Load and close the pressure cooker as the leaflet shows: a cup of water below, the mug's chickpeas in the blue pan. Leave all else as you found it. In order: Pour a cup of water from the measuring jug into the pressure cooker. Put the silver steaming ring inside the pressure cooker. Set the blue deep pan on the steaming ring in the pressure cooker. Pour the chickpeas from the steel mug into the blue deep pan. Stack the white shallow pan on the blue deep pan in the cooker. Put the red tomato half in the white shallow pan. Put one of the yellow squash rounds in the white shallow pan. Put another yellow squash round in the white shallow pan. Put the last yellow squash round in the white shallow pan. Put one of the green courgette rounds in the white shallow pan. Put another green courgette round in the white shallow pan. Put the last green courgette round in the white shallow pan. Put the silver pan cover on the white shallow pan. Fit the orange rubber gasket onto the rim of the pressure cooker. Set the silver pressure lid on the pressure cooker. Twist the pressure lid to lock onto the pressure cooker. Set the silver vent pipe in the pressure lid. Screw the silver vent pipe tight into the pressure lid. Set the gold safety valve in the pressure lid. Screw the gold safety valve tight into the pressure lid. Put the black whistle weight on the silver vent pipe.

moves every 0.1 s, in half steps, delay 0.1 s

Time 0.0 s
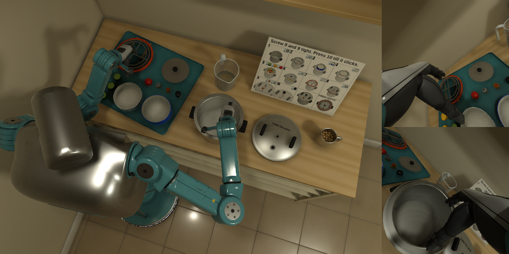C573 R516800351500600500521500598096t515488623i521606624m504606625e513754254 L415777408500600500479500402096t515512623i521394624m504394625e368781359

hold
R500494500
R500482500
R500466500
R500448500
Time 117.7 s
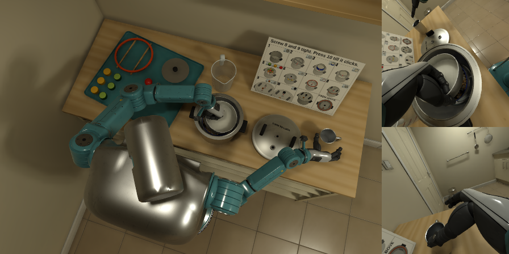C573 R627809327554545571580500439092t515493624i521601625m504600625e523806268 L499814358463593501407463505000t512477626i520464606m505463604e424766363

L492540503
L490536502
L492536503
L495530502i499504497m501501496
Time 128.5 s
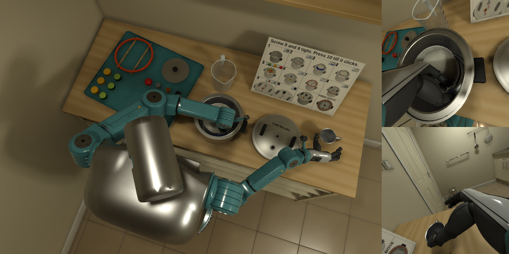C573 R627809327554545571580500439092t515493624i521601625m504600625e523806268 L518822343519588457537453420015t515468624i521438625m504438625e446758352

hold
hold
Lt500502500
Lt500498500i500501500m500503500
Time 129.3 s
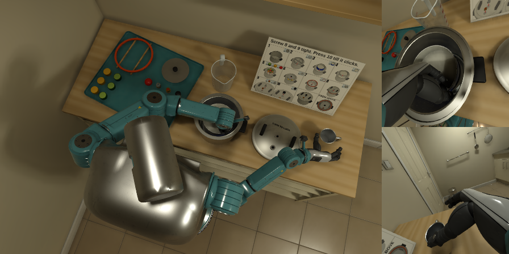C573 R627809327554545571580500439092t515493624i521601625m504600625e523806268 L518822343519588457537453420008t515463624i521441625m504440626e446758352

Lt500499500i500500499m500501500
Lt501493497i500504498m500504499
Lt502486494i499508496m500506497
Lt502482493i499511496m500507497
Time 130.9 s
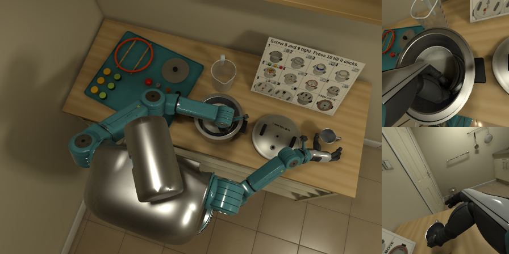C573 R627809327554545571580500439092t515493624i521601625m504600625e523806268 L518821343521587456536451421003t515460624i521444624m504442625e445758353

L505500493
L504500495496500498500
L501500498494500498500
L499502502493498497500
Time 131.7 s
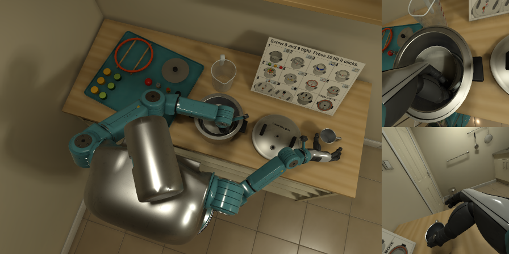C573 R627809327554545571580500439092t515493624i521601625m504600625e523806268 L519821342522586454536449422003t515460624i521444624m504442625e445759353

L499506502
hold
hold
hold
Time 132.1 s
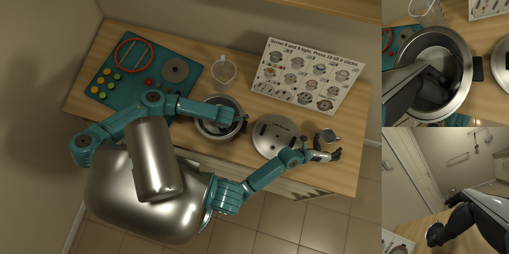C573 R627809327554545571580500439092t515493624i521601625m504600625e523806268 L519821342522586454536449422003t515461624i521445624m504442624e445759353

hold
L500504500t500492497i500504499m500503499
L501502498500500500500t500499500i500500501m500501500
L500500500t500501500i500499500m500499500
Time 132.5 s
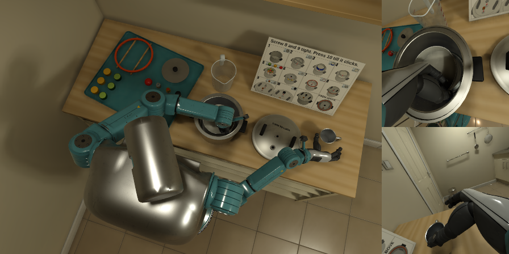C573 R627809327554545571580500439092t515493624i521601625m504600625e523806268 L519821342522586454536449422003t515461624i521445624m504442624e445759353

Lt500501500i500498500m500498500
L499500502t500501500i500498499m500497500
L499498502m500499500
L499492502m500499500
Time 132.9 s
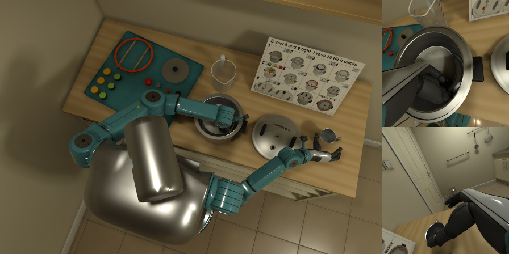C573 R627809327554545571580500439092t515493624i521601625m504600625e523806268 L519821342522586454536449422008t515463624i521442624m504440624e445759353

L499482502t500500499i500501500
L498470504
L498458506m500501500
L496438509500502500500
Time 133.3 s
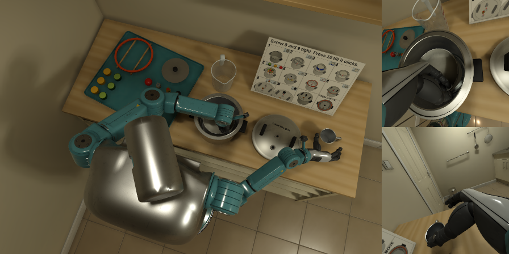C573 R627809327554545571580500439092t515493624i521601625m504600625e523806268 L518817343522586454536449422008t515464624i521443624m504440624e445757354

L492424514502506501500t500503501i500499501m500500501e494450526
L483438519506516500500i500498501m500499501e487442531
L477460523508528501500t500503501i500497501e481454529
L475478524510534502500m500499500
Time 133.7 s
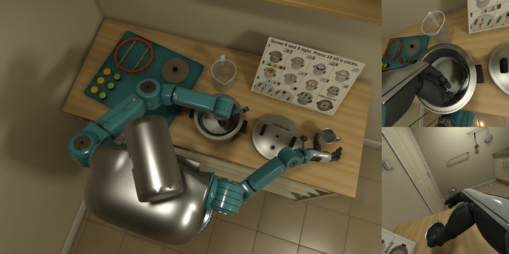C573 R627809327554545571580500439092t515493624i521601625m504600625e523806268 L515803347516588455527452416011t515466624i521441625m504440625e442746360

L476484522513534501500
L476486522513534501500t500501500
L476486522513536501500
L475486520513536501500
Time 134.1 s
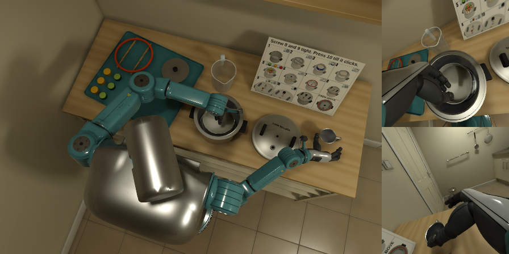C573 R627809327554545571580500439092t515493624i521601625m504600625e523806268 L509800352505592461504460408013t515467624i521440625m504439625e437743365

L475486520513534501500
L474486522513534501500
L476486522513534501500
L479488519511530500500
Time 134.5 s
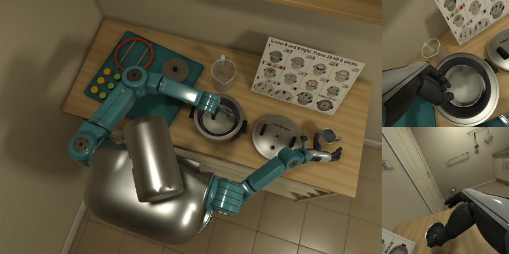C573 R627809327554545571580500439092t515493624i521601625m504600625e523806268 L504797356497595468483468407013t515467624i521440625m504439625e432740368

L481490514508526501500
L486492512506518500500
L492494508504512502500
L497498503
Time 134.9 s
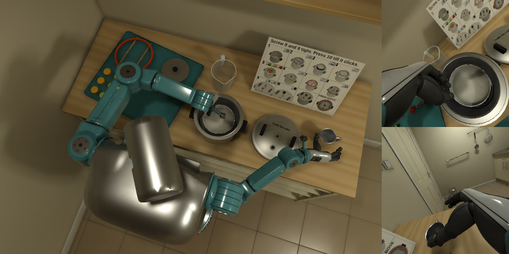C573 R627809327554545571580500439092t515493624i521601625m504600625e523806268 L500795360491597475467474409013t515467624i521440625m504439625e426737371

hold
hold
hold
hold
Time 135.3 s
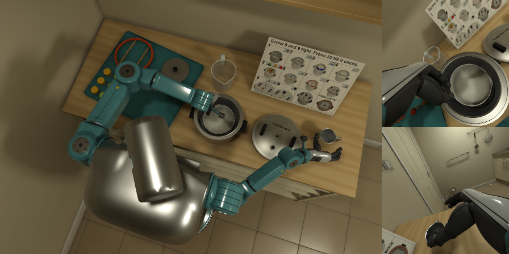C573 R627809327554545571580500439092t515493624i521601625m504600625e523806268 L500795360491596475467474409013t515467624i521440625m504439625e426737371

L500500500500504500500t500501500i500498500m500498500
L502500501500510500500
L503502503500516500500
L502502505499524502500t500501500
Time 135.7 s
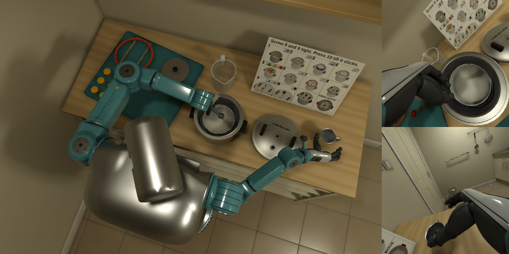C573 R627809327554545571580500439092t515493624i521601625m504600625e523806268 L500795360489596476462474411015t515468624i521438625m504438625e426737371

L504502506498530504500
L506502507497536503500
L506502507497538503500
L504504506497538503500
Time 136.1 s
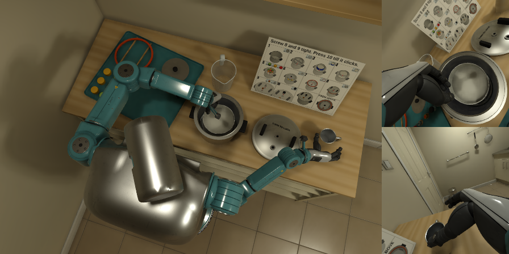C573 R627809327554545571580500439092t515493624i521601625m504600625e523806268 L501796361481596478441471425016t515469624i521438625m504437625e424737372

L504504506499538502500
L504502506499536502500
L504502506498536504500
L504502506498538504500
